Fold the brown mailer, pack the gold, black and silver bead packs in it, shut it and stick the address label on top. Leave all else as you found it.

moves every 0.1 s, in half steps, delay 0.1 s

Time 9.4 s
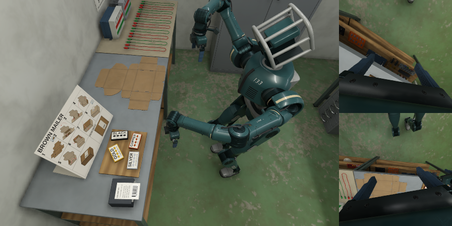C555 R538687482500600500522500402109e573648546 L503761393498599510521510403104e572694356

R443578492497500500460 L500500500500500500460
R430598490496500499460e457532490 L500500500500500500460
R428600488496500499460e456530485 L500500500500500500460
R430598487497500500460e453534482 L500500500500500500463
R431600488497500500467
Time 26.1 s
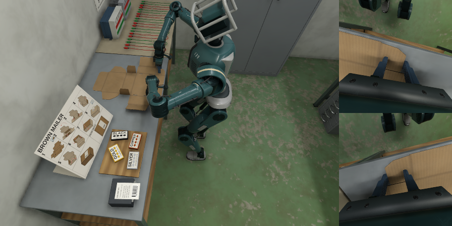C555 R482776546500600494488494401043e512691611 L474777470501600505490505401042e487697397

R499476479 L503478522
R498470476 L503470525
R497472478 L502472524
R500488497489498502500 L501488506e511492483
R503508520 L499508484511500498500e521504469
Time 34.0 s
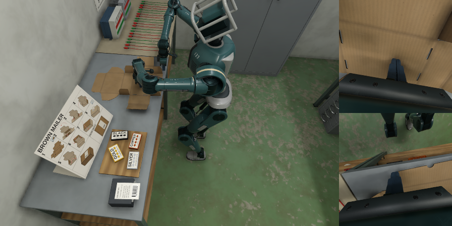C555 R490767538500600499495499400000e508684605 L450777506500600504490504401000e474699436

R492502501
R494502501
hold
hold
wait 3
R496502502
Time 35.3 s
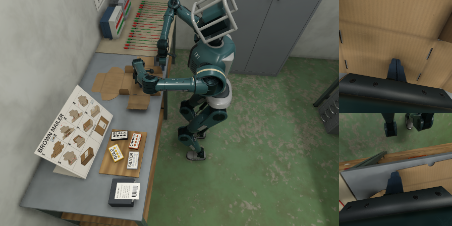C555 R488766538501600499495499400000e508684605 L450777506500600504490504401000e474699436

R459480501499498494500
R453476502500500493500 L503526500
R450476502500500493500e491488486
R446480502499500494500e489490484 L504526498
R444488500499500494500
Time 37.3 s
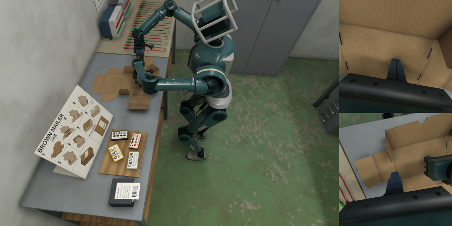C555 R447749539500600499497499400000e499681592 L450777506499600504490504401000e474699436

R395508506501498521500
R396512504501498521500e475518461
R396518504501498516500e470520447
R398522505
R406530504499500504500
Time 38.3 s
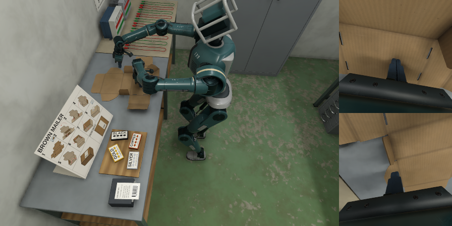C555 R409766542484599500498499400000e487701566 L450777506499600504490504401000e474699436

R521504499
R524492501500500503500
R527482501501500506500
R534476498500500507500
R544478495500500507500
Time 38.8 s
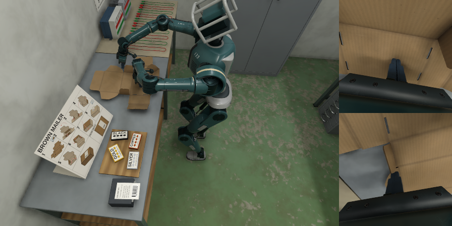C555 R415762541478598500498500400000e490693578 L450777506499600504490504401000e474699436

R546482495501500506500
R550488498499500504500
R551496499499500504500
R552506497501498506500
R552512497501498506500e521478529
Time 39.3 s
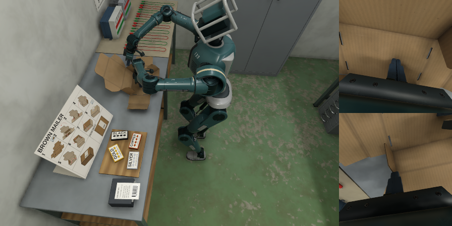C555 R427757540469595500498500400000e496685589 L450777506499600504490504401000e474699436

R550518498499500504500
R548526499499500504500
R534528498500500503500
R513526500
hold
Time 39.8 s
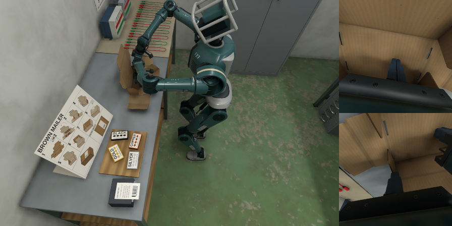C555 R437758540462593501498500400000e500682594 L450777506499600504490504401000e474700436

R497522500
hold
hold
hold
R500526500
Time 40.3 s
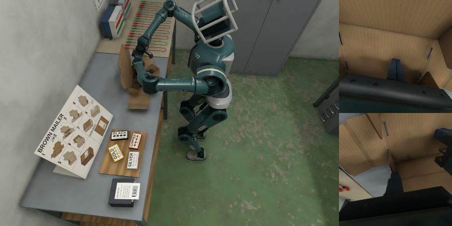C555 R437758540463593501498500400000e500682594 L450777506499600504490504401000e474700436

R504530501
hold
hold
hold
L510486493498498499540
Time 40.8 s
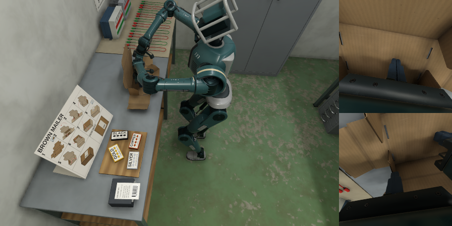C555 R438759540463593501498500400000e500682595 L450777506499600504490504401000e474700436

L515442486497496500540
L512406484498494503540
L513398480498494503537
L520414460498494503500
L528434441498494503500
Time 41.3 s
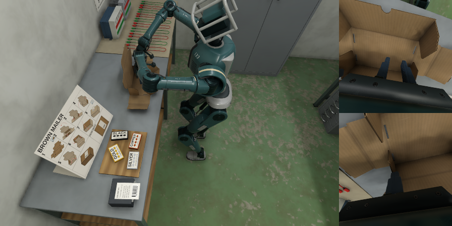C555 R438759540463593500498500400000e501682595 L455756500496600502494502400040e476687427

L535468421498494503500e527466418
L534498415498496506500e530478417
L521524443498498516500
L506536479499500527500
L498540499500500533500
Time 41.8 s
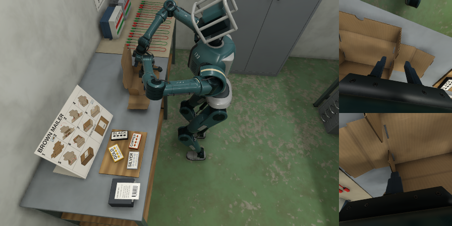C555 R438759540463593501498500400000e500682595 L461756484482598501497500400050e482682412

L496540502499500534500
L496540502501500536500
L496538502501500536500
L496538502501500536500
L496538502501500536500
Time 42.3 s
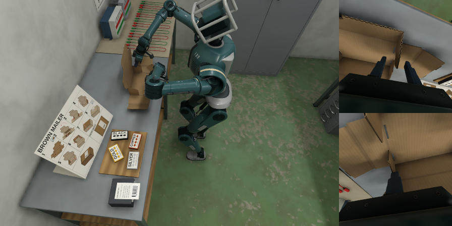C555 R438759540463593501498500400000e500682595 L461765484451587501497500400050e480685416

L494538501500500533500
L492538501499500527500
L483532502501500516500
L473522502
L463508502499500494500
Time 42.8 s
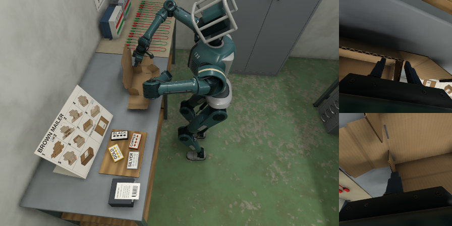C555 R438759539463593501498500400000e500682595 L458773485435576502498500400050e477693421

L458498503500502490500
L450502502500500487500
L449508501500500487500
L448516503500500490500e500496500
L450520502499500492500
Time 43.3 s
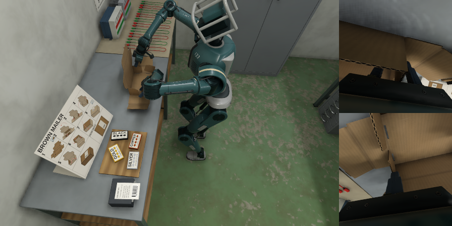C555 R438759539463593501498500400000e500682595 L447773486443582502497501400050e478690419

L469518501
hold
L500508500
L506508499
L506508499
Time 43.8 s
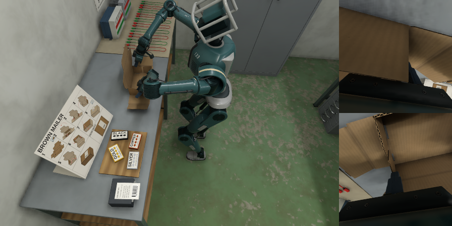C555 R438759539463593500498500400000e500682595 L444774486445583502497500400050e477690419

hold
hold
hold
L497510500500500500460
L497510500500500500460
L497510500499500502460
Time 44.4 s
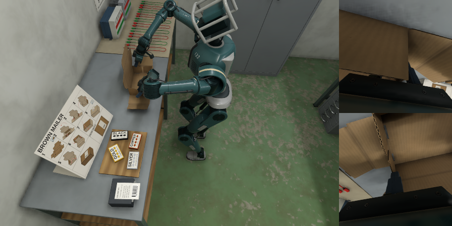C555 R438759539463593500498500400000e500682595 L445774486445584502497500400038e477690419

L497510500499500502462
hold
hold
hold
hold
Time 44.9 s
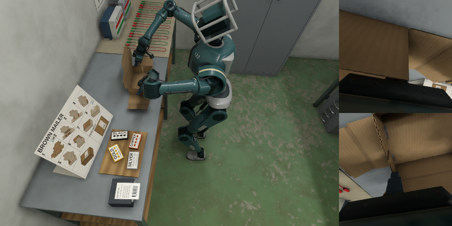C555 R438759539463593500498500400000e500682595 L445774486445583502497500400003e477690419

hold
hold
R502488514498500496500
R511456528495500494500
R519450555489500492500
R526470578486498489500
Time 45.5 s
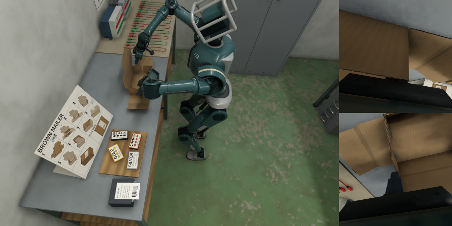C555 R441752545467594497498496400000e506680601 L445774486445583502497500400002e477690419

R524494591484498488500
R523510593485498486500
R523520593484498485500e556528552
R521526591484498485500e552528544
R518536589485498486500e542532534
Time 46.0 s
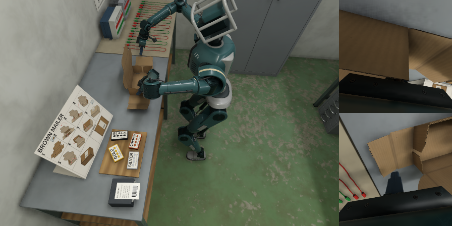C555 R448754570479596481499481402000e522687618 L445774486445583502497500400002e478690419

R514550581485498486500e529536525
R509568567485498486500e516538515
R504578551487498488500e498536503
R502576517
R499564484497500498500
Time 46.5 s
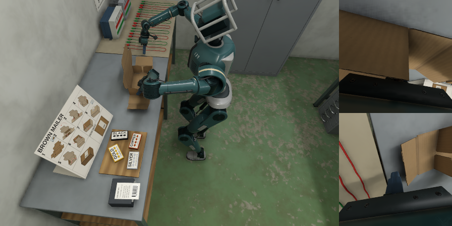C555 R450770585489595469498469405000e525696621 L445774486445583502497500400002e478690419

R498540466
R497516468
R499504479
R499502492
hold
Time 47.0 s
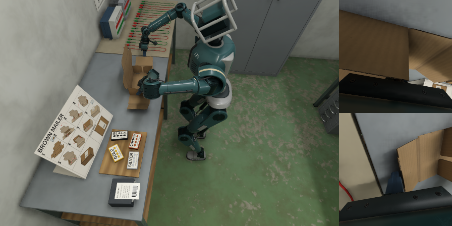C555 R450776578489594469498469405000e522698619 L445774486445583502497500400002e477690419

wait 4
R500502500
hold
hold
hold
R501494488484500501540
R503486477472500501540
R500482470477500500540
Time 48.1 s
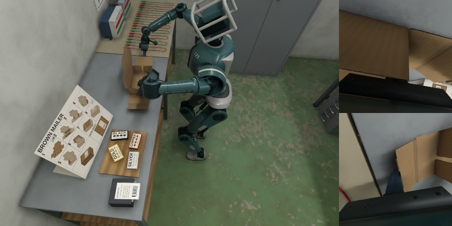C555 R450774576488591460498459409007e524700620 L445774486445583502497500400002e478690419

R501486463490500500540
R500486457491500498534
R500484457486498499500
R499478454483498499500
R500462447483500499500e497492498
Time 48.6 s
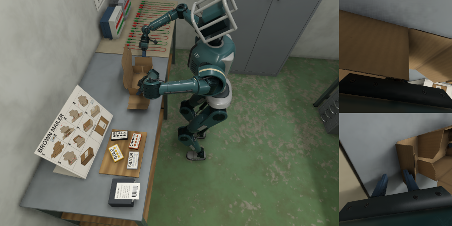C555 R450767567488584448498447415050e524700620 L445774486445583502497500400002e478690419

R499458442483500499500e495488496
R498464433482500501500
R497476428483500499500
R497488425486500499500
R496496426492498501500
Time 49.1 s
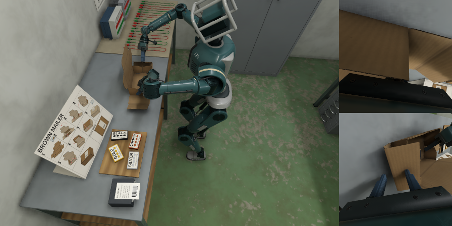C555 R450759549488576436498435424050e521700618 L445774486445583502497500400002e478690419

R498502430499500502500
R498504443513500500500e465472471
R497506460526500499500e461456465
R495508476535502504500
R492510487536506509500
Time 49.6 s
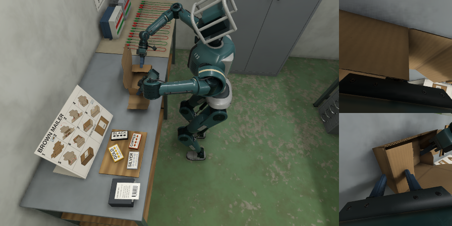C555 R449760536487584448498447415050e512692611 L445774486445583502497500400002e478690419

R493514492535508514500
R494516495534508515500
R494520498532506517500e478466466
R494524498531506519500e477482467
R494526498531504519500e474498468
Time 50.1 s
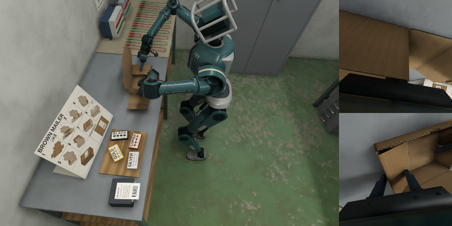C555 R448764535471593476498475403050e506682602 L445774486445583502497500400002e477690419

R494526498530504520500e475508471
R491528498529504522500
R491528498525502519500
R494520498516500512500
hold
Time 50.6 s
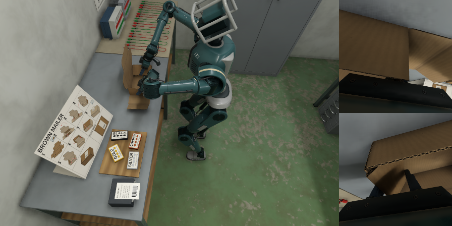C555 R447770535455589499498498400051e499683594 L445774486445583502497500400002e477690419

R498504499500500500497
R498502499498500499496
R498502499498500499509
hold
hold
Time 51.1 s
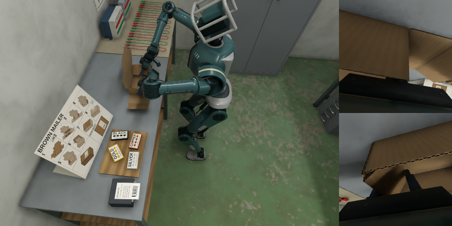C555 R447770535455589499498498400050e499683594 L445774486445583502497500400002e477690419

R498504506502500501490
R498506513503500500490
R499506517503500500490
R499506522500500500468e510512520
R499504522500500500500e512520527
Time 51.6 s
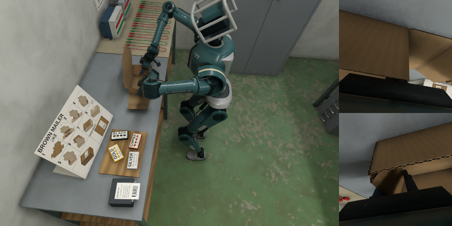C555 R447771537454589500498499400032e500685595 L445774486445583502497500400002e477690420

R497504520e510516520
hold
hold
hold
L498502499500500500500
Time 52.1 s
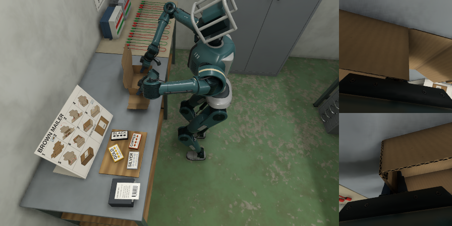C555 R447771540454589500498499400011e502687598 L445774486445583502497500400002e477690419

R498502499500500500497
hold
hold
hold
hold
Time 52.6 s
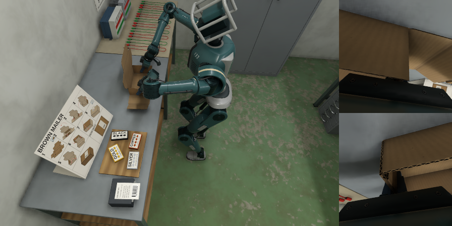C555 R447771540454589501497500400009e501687598 L445774486445583502497500400002e478690419

hold
hold
hold
hold
hold
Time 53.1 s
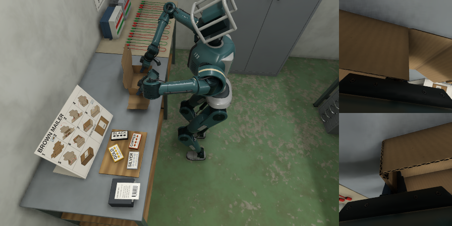C555 R447771540454589501497500400009e501687598 L445774486445583502497500400002e478690419

hold
hold
R499502502 L499502502
R499506504
R499512504
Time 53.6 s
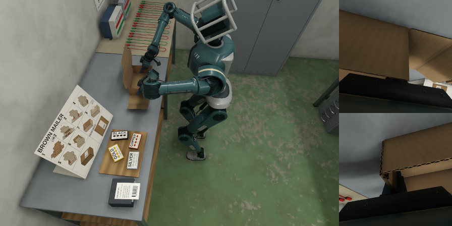C555 R447771540454589501498500400009e501687598 L445774486445583502497500400002e478690419

R499520504
R499530504
R500540503500500497500
R502546504 L499502502
R502544504500498497503
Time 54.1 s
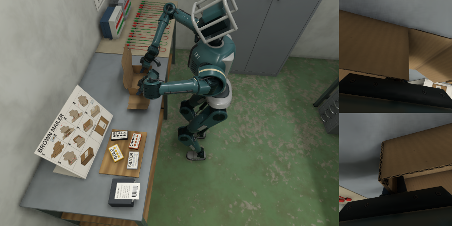C555 R447773540454589501497500400009e501688598 L445774486445583502497500400002e477690419

R502542504500498497497
R502538504500500497497
hold
hold
hold
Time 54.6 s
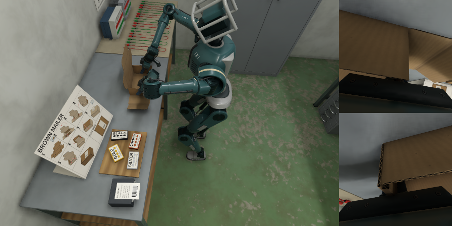C555 R447775540455590501498500400009e501689597 L445774486445583502497500400002e477690419

hold
hold
hold
hold
hold
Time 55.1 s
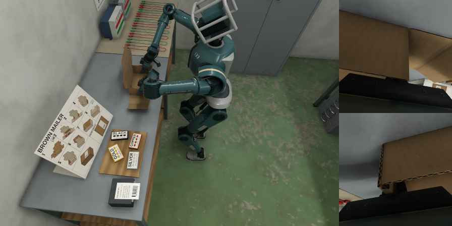C555 R447775540456590501498500400009e501689597 L445774486445583502497500400002e477690419

hold
R500508507
R500488510500498503500
R497484510
R498488506499498504500
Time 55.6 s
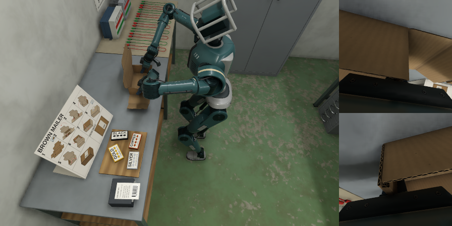C555 R447773541456590502498501400009e501688598 L445774487444583503497501400002e477690419

R499504502
R499518502
R498524503
R499526504
R499532504
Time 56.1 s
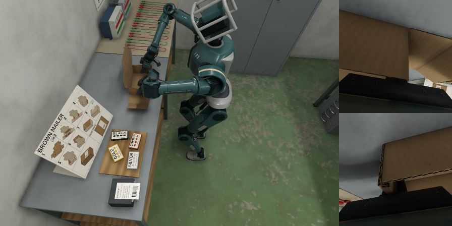C555 R447774541456590500498499400009e501689598 L445774486445583502497500400002e477690420

R500536507
hold
R500536507
hold
hold
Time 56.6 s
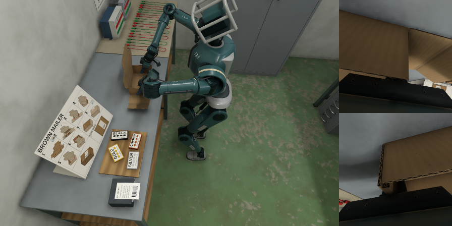C555 R447775541456590500498499400009e501689598 L445774486445584502497500400002e477690420

R499524504 L502470497500502500510
R499514502 L508438499500502500507
R499512502 L513418500
L514420495501500498500
L515426476508502489500
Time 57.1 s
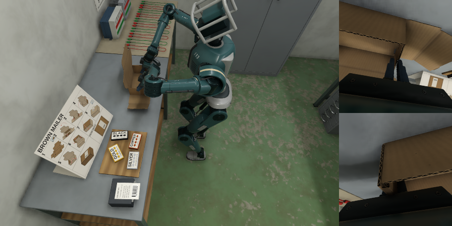C555 R447775541456590500499500400009e501689598 L448759486445584502497500400009e481681416

L515438451514502478500
L509468422515504474500
L504498402516504472500
L500518394516504472500
R499512502 L497528395516504472500e571540410
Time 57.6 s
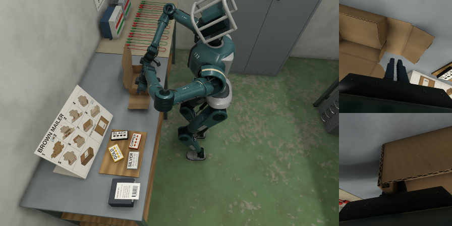C555 R447775540456590500499500400009e501689598 L450752465465592516495515401009e497683388

L496540399515504474500e563540430
L497550408517504475500e552542449
L499568419515504474500e537540465
L499582439514504475500
L497578478509502484500
